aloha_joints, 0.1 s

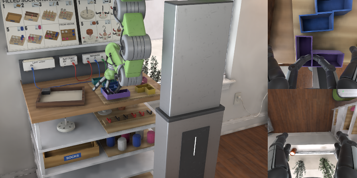R joints 43 69 -17 52 133 131 0, 536 -615 1047, 0 0 -100, 0 100 0, 126, tips 18 -74 147, 18 74 147, -18 74 147, -18 -74 147. L joints -8 -37 56 82 144 109 -117, 419 155 891, 19 0 -98, 0 -100 0, 126, tips 18 98 131, 18 -104 128, -18 -8 146, -18 7 146. Torso joints 813. Base. Camera -1079 690 1591, 84 -37 -40, -40 -91 1
[-0.138, -0.651, 0.973, 1.433, 2.505, 1.905, -2.048, 1.00, 0.018, 0.098, 0.131, 0.018, -0.104, 0.128, -0.018, -0.008, 0.146, -0.018, 0.007, 0.146, 0.742, 1.205, -0.304, 0.908, 2.315, 2.279, 0.002, 1.00, 0.018, -0.074, 0.147, 0.018, 0.074, 0.147, -0.018, 0.074, 0.147, -0.018, -0.074, 0.147, 0.813, 0.000, 0.000, 0.000]

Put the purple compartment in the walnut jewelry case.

[-0.139, -0.688, 1.059, 1.464, 2.444, 2.022, -2.109, 1.00, 0.018, 0.098, 0.131, 0.018, -0.104, 0.128, -0.018, 0.010, 0.137, -0.018, -0.011, 0.137, 0.742, 1.205, -0.304, 0.909, 2.315, 2.280, 0.001, 1.00, 0.018, -0.074, 0.147, 0.018, 0.074, 0.147, -0.018, 0.074, 0.147, -0.018, -0.074, 0.147, 0.813, 0.000, 0.000, 0.000]
